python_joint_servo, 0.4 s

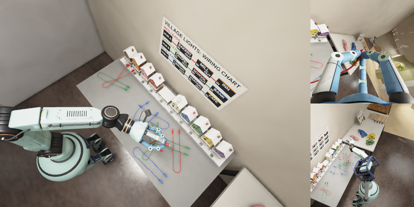R joints 32 -3 106 78 -33 -5, 425 -419 572, 41 -90 -13, -77 -42 48, 4, tips 0 -13 145, 4 2 141, -11 8 145. Torso joints 285. Base. Camera 320 -430 1247, 27 23 -93, 74 -67 5
arm.servo_j([0.565, -0.060, 1.857, 1.365, -0.577, -0.093])
arm.gripper.move(0.004)
arm.move_thumb(0.000, -0.013, 0.145)
arm.move_index(0.004, 0.002, 0.141)
arm.move_middle(-0.011, 0.008, 0.145)
torso.move(0.285)
base.move(0.000, 0.000, 0.000)

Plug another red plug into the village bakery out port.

arm.servo_j([0.568, -0.086, 1.718, 1.314, -0.578, -0.155])
arm.gripper.move(0.000)
arm.move_thumb(0.000, 0.000, 0.138)
arm.move_index(-0.001, -0.001, 0.138)
arm.move_middle(0.003, -0.008, 0.134)
